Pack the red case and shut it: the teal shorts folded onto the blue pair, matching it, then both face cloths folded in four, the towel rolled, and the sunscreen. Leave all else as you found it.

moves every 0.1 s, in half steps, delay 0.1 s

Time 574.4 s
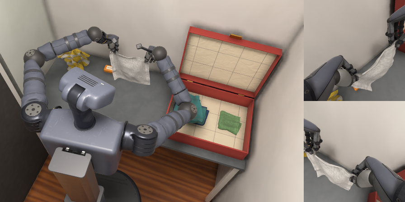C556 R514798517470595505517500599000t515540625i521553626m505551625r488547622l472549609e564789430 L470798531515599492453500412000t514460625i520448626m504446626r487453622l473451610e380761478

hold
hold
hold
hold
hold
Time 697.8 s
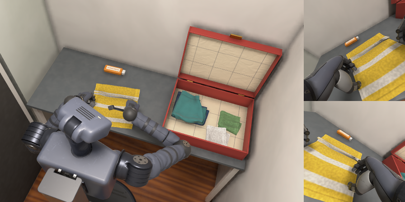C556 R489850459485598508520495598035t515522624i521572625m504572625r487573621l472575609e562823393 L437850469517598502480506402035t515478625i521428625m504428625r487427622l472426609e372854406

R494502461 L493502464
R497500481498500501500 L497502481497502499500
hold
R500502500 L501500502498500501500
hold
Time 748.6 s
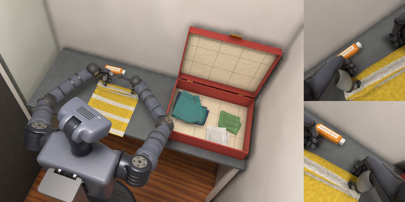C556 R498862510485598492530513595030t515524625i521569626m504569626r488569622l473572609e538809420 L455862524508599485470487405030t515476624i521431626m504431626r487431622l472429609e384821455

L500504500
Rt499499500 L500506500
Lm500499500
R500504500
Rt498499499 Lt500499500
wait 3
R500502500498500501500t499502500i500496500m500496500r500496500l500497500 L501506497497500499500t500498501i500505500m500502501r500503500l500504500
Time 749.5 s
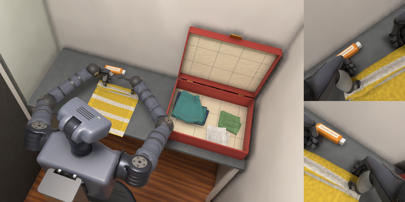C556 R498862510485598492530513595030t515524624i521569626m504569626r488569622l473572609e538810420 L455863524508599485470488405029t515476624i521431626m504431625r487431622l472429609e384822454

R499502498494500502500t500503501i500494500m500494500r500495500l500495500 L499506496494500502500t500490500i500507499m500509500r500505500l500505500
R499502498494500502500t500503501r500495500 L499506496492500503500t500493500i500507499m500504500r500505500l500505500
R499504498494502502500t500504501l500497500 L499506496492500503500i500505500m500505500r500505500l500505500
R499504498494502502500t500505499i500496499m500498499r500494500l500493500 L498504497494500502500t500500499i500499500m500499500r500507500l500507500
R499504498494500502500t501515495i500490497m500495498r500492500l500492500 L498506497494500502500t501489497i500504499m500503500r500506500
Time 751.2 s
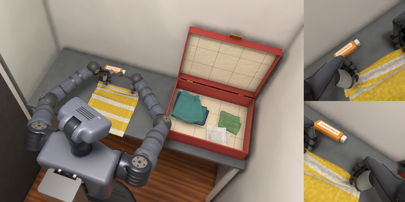C556 R497863509481597482530523593007t516535624i521557625m504558625r488553622l472555610e536808422 L454863522505597476470479407001t516458622i521442625m504443625r487447622l472445609e386820456

Rt502524490i499487495m500492497r500499500 Lt502476488i499517493m501508496
R500502500t503529487i499484493m500491496r500498500l500498500 Li499518493
Lt502476488r500501500
Lm500508497l500501500
Rt503529486i499484493m501491496r500498500l501498500 Lt502476488m500509497
Li497518493r500501500l500501500
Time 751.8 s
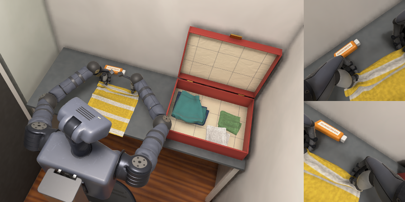C556 R497863508481597482530523593002t516538623i520554625m503555625r488551622l472553610e536808422 L454863522505597476470479407000t517457622i523442626m504444625r487448622l472446609e386820456

Ll500501500
Lt503475487i498519492r500501500
Ri502483493 L499506498498500501500m501509496r500501500l500501500
Rm501491496
Rt504530486
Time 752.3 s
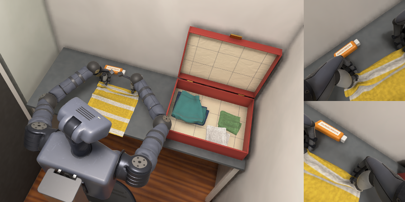C556 R497863509481597482530523593002t515538623i519554625m503555625r488549622l473551610e536808422 L454863522505597476470478407000t516457622i521442626m504445625r487449622l472447609e386820456

Rm501490496r500499500l500499500
R502498499502500499500 L499500498502500499500
R501492497506500498500 L499492498506502498500
R500482493511500495500i497483493 L499484496511502498500
R500472488517500493500t503531485r500499499 L497474492516500495500t502478490i499517493m500508496
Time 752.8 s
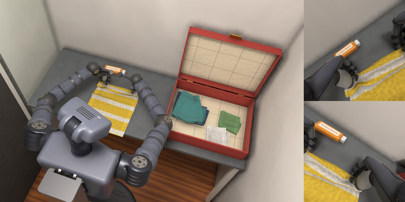C556 R497861508483598487530518594002t516538624i520554625m503555625r488549622l473550610e538809421 L454861521506598480469482406000t516457622i521442626m504445625r487449622l472448609e384821455

R496468483522500493500i499482492m502490495 L496468486520500494500t501486495i499513496m500505498
R494470480523500492500l500499500 L492468481523500495500t500489496i499511496m500504498r500501500
R493474478526500492500 L492472477523500492500t500490496i498511496l500501500
R492478474526500492500m500489495 L491478475525500491500t500488496i499512496m500506498
R490482471526500492500 L491482472528500491500t500490496m500505498
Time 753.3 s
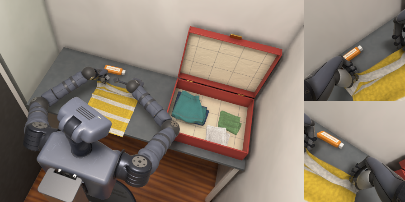C556 R496853503491599510531494595002t517538624i523554626m504555626r488548621l473549610e547811415 L453853517513599501469505405000t516457623i522442626m504444626r487450622l472448609e372824449

R489484469526500492500e525510479 L491484468528500491500
R491490472522500493500m502489495r500499500 L490490471523500492500r500501500
R493494478517500493500i497482492 L493494478517500493500
R496498486509498496500 L497498488509500496500
R498500494504500499500 L498500494
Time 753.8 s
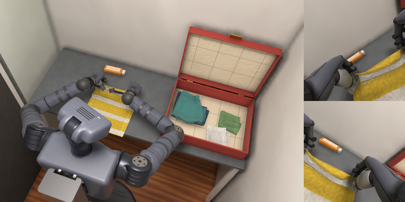C556 R494850497496596528529475592000t516539623i516554625m504553625r488547621l473549610e552814410 L451851511519596520470525408000t516457623i522442626m503445626r487451622l472449609e364828442

Ri503481492
hold
Ri501480491
Rt500530485
Ri495481492
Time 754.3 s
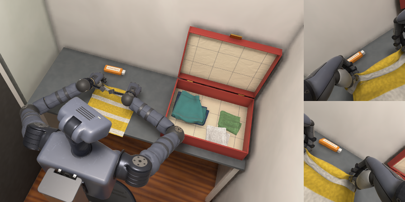C556 R494850497496596528530474592000t518540623i522554626m504552625r488547621l473549610e552814410 L451851511519596520470525408000t516457623i522442626m503445626r487451622l472449609e364828442

Ri498480491m500492496
hold
hold
R498502494505498497500m501492496 L499502496506500498500
R497504488511498495500 L496504491512500497500
R492508481517500493500 L492506481518500495500
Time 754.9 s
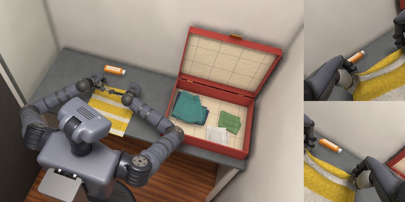C556 R494851497498595531529471591000t517540623i519555626m503551625r488547621l473549610e552815409 L451851510520595523471528409000t516457623i522442626m503445626r487451622l472449609e362829440

R492510477522500493500 L492508477523500492500
R491512475524500493500 L492510477525500491500e471520457
R492514477526500492500 L492512477525500491500t500488495m501505497e476520456
R492516477526500492500 L495518477526500492500t500489496
R492520477525500491500 L495520477526500492500t500488496
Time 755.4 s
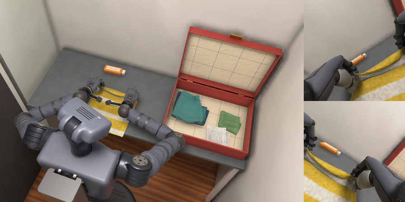C556 R492853491504586551526450583000t518540623i519555626m503551625r488547621l473549610e553823403 L449853505526586543474549417000t516457623i522442626m504445626r487451622l472449609e356835428

R493522478525500491500e498524482 L493520478525500491500t500490496m500505498
R492522481524500493500 L494522480525500491500
R496518486520500494500 L496520486522500493500
R495516489514498496500 L498516489515500497500t500488495
R498510494508498497500 L498508494509500499500t500490497
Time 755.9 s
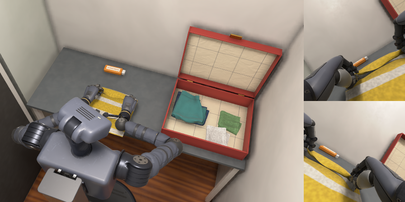C556 R490858487509573568522432570000t518541623i519555626m503552625r488547621l473549610e552829399 L447858501532573560478568430000t516457623i522442626m503445626r487451622l472449609e356843414

R502504499502500499500 L499502498
Lt500490496
Lt500489496i498512496l500501500
R500502500t502529486 Lt500490496
Rt500519491i501487494m501497497r499505501l499505500 Lt500496498i499507497m501501498r500496500l500496500
R499500498t498501498i502503499m501507499r500510501l498513501 L499498498t499508500i499498498m501493499r500486501l499491500
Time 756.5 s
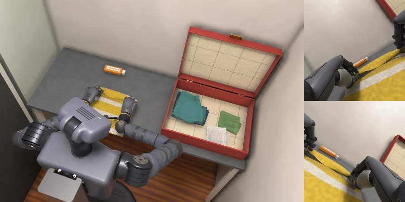C556 R490858486509572569521431569000t518541623i519555626m503552625r488547621l473549610e551829398 L447859500532571562478570432000t516457623i522442627m503445626r487451622l472449609e356844413

R499498498t497487501i501511499m501514500r499522502l498518500 Lt499516502i499491499m500489500r500484500l500485500
R498496497t496484501i500512499m500513500r500517501l500513500 L499498496499500498500t499517501i499490499m500489500r501489499
Rt497484502m500511501r500510499l501506499 L499496496t500511501i500492500r500493499l500492500
R499496496501502502500t499494501i500503500m500504501l502504499 L499496496t500504500i500497500l501494500
L499496498498500501500r500497500l501496500
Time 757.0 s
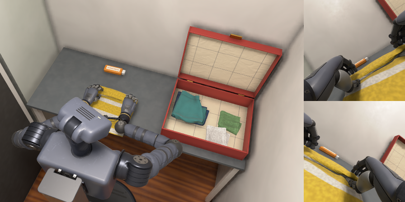C556 R490858486510572569522431569028t514525624i521568625m504568625r487568622l472567609e551829398 L447858500533571562478570431026t515474624i521432625m504433625r488434621l472433609e356844412

R499498498m500499500 L499498498
Rt501501500 Li500501500
hold
hold
hold
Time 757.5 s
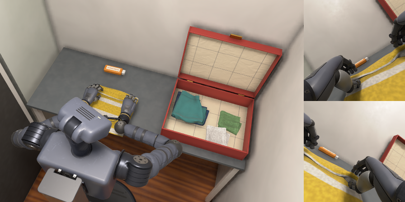C556 R490858485510572569522431569027t515526625i521568625m504568625r487568621l473570609e551829398 L447858499533572561478569431027t515474624i521433625m504432625r488432621l473430609e355843413

hold
R497494492t500498500i500502500m500502500r500503500l500503500 L499494491t500502500i500497500m500498500r500498500l500497500
R496490486497498499500 L497488485498500501500
R496484486492498503500i500502500 L496482486494500502500r500498500l500498500
R498478489488500503500 L496478491489500505500
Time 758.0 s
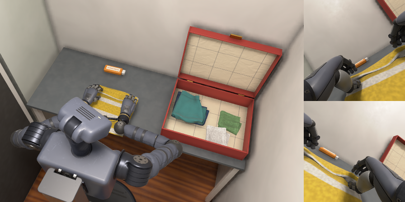C556 R489856483509573568522432570030t515524625i521569625m504570625r487570622l473572609e552829398 L446856497532573561478568430030t515476624i521430625m504431625r488430622l473428609e353842413

R502476499480500506500e509478513 L498476501481500508500
R504476507474500508500e510470519 L501476509474500508500
R505476511471500510500e507468522 L503476512471500510500
R507478514471500510500 L502478513471500510500
R507482514471500510500 L503484515471500510500
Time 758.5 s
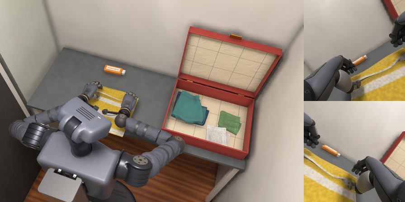C556 R490850484503586551526450583031t515524625i521570625m504570625r487571622l473572609e554822402 L446850498527586544474550418031t515476624i521430625m504430625r488430622l473427609e353833427

R507490514471500510500 L504490517471500510500
R507496517469500508500 L505494518471500510500
R508498519469500508500 L505498518469500508500e523474545
R509498521472500509500 L506500520469500508500
R509498521472500509500 L505498523471500510500
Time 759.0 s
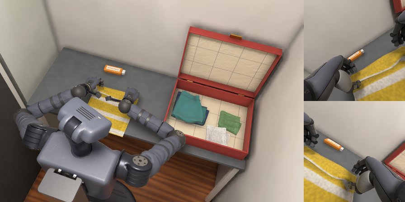C556 R491849487495597525529478593031t515524625i521570625m504570625r487571622l473572609e553816408 L447849502519597518471523407031t515476624i521430625m504430625r488430622l473427609e359827440

R510500522471500510500 L505500523471500510500
R509502525471500510500 L507502524471500510500
R509502525471500510500e484472527 L508502526472500509500
R509502525472500509500e482474527 L509502528472500509500
R507502522478500507500 L507502522477500508500
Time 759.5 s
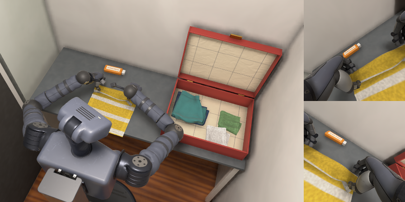C556 R493849493486599497530507595031t515524625i521570625m504570625r487571622l473572609e549810414 L448849507510599490470494405031t515476624i521430625m504430625r488430622l473427609e371822450

R505504516484500505500 L505502516484500505500
R503500508492500503500
L499500503498500501500
hold
hold
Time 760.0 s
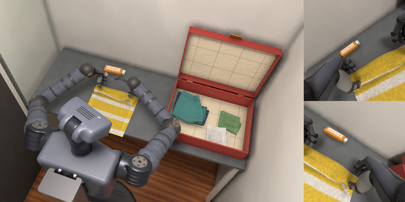C556 R494849495483598487529517594031t515524625i521570625m504570625r487571622l473572609e547809416 L449849510506598480470483406031t515476624i521430625m504430625r488430622l473427609e375820452

R505506504i500499500r500499500l500499500 L498504508t500499500r500501500l500501500
R510512508 L497510517502500499500i500501500
R512518511502502499500 L495516522504500499500
R513524513503502498500 L495522525506500498500
R511526509503500498500 L495526522506500498500
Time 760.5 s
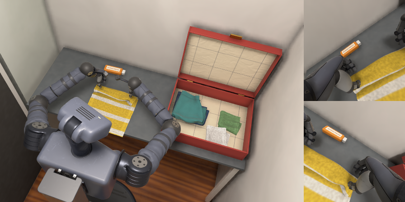C556 R496852497483598488530516594031t515524625i521569625m504570625r487570621l473572609e547810416 L448852513507598482470484406030t515475624i521431625m504430625r488431621l473428609e375821452

R509528506503500498500 L497528517
R505530504 L498530508503500498500
R501532502 L499532503
R498526501 L500526500
R499520498 L500520500
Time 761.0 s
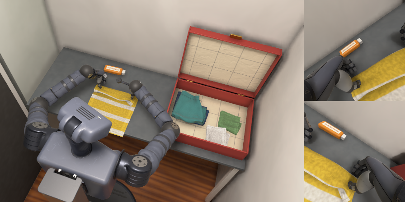C556 R498860499484598490530514594031t515524625i521569625m504570625r487570621l473572609e546813415 L448860517508598485470488406029t515475624i521431625m504430625r488431621l473428609e375824450

L500512500
R502504499
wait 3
Rt499500500 Lt500501500
R500502500 L500504500
R498504501
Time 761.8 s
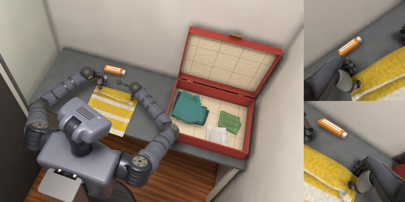C556 R498862498484598490530514594030t515524624i521569625m504570625r487570621l473572609e546814414 L448862517508598485470488405030t515475624i521431625m504430625r488431621l473428609e375824450

L502506499
R500504500
L499506498
L499506498t501500501
R500504500
L500508500t501501501
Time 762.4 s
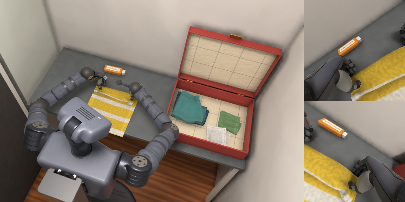C556 R498863498484598490530514594030t515525624i521569625m504570625r487570621l473572609e545814414 L448862517508598485470488405029t515475625i521431625m504430625r488431621l473428609e375825450

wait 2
R500504500498500501500t500504500i500496500m500496500r500496500l500496500 L501508497498500501500t500496500i500503500m500504500r500504500l500504500
R499506498497500502500t500505500m500495500r500495500l500495500 L499508496495500503500t500494500i500504500r500505500l500505500
R499506498496500501500i500495500m500495500r500495500l500495500 L499510496495500503500i500504500m500504500r500505500l500505500
R501504497494500502500t500505500i500495500m500495500r500496500l500496500 L501510497494500502500t500495500i500504500m500505500r500504500l500504500
R499504498494500502500t501506498i500497499m500499499r500495500l500495500 L499510498494500502500t501499499i500499500m500499500r500504500l500504500
